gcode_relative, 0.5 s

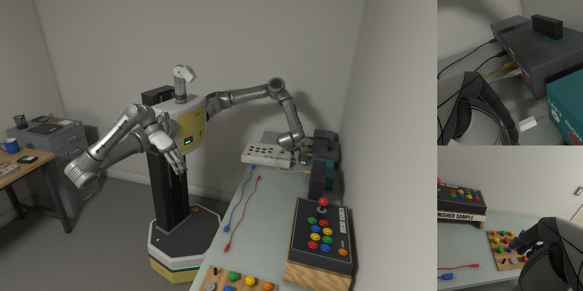R 381 -381 333, 18 18 -97, 94 -33 12, 104, tips 9 -10 133, 25 112 135, 7 113 135, -11 113 131. L 619 382 47, 32 9 -94, 27 -96 0, 0, tips 18 -43 123, 19 -60 124, 7 -47 71, -11 -45 62. Base. Camera 1080 -1024 904, -53 71 -47, 80 60 -1

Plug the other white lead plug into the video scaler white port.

T2 G91 G1 X8.0 Y3.6 Z-13.9 A-0.1 B0.3 C1.8 S0.2
